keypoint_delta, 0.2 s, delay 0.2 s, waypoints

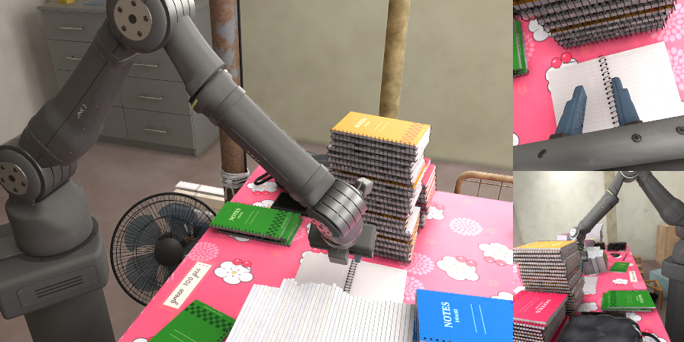R 151 614 768, 19 82 54, 94 0 -34, 35. Camera 679, -2 48 87, 100 4 0

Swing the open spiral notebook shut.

R509540498509500498495500502
